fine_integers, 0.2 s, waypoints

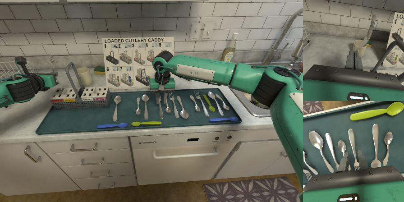R 663 -81 983, 0 0 -100, -2 100 0, 25. L 762 432 1093, 96 -2 -27, -3 -100 -5, 2. Base. Head -3 41. Camera 140 -3 1446, 75 -4 -66, -6 -100 0
66254,-8143,98294,287,-31409,47,2484,76205,43196,109336,-24853,836,-18920,186,0,0,0,-573,7189

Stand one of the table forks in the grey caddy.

66251,-8147,98292,288,-31408,44,2484,76121,43233,108279,-24919,931,-18935,0,-9,9,-1,-565,7187
